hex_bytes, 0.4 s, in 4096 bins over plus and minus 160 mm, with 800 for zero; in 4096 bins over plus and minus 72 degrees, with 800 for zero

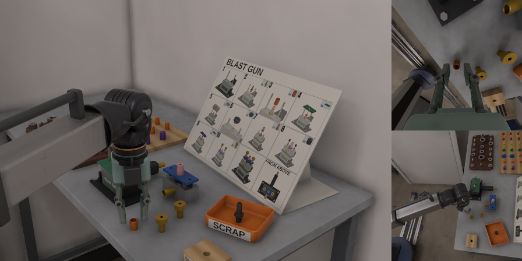R -126 483 741, 0 100 0, 97 0 23, 31. Camera 522, 0 37 93, 100 -1 0

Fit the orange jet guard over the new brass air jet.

80080187C800800800AE0
